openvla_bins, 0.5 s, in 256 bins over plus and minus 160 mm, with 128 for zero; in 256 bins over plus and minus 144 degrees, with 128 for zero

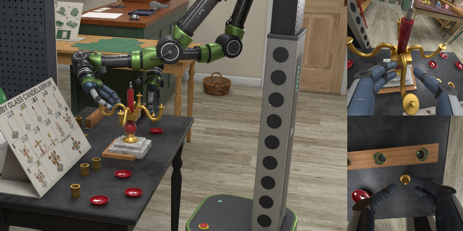R -89 -30 2260, -4 95 32, 21 -30 93, 34, tips 0 -26 146, 12 25 147, -12 25 147. L -224 -38 1901, 71 69 -16, -37 17 -91, 32, tips 0 25 145, 12 -24 146, -12 -24 147. Base. Camera 1491, 3 -95 -32

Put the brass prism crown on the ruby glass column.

128 128 128 128 128 128 69 128 128 128 128 128 128 128 128 128 84 97 138 135 135 140 66 128 128 128 128 128 128 128 128 128 128 128 128
